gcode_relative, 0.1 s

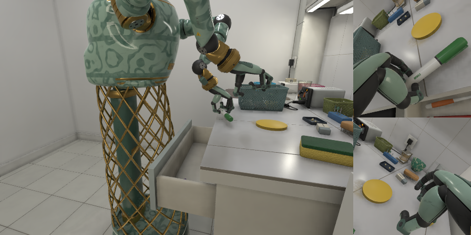R 417 -120 870, 21 27 -94, 96 12 25, 32, tips 13 9 91, 13 70 91, 5 36 62. L 327 18 767, -1 -12 -99, -93 -37 5, 4, tips 14 -26 90, 16 -49 91, 6 -37 56. Camera 359 -691 957, -28 92 -28, 96 29 -1

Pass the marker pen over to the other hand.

T1 G91 G1 X0.0 Y0.0 Z0.0 A0.0 B0.0 C0.0 S32.1
T2 G91 G1 X9.1 Y1.2 Z4.7 A-0.3 B1.7 C-1.5 S0.0
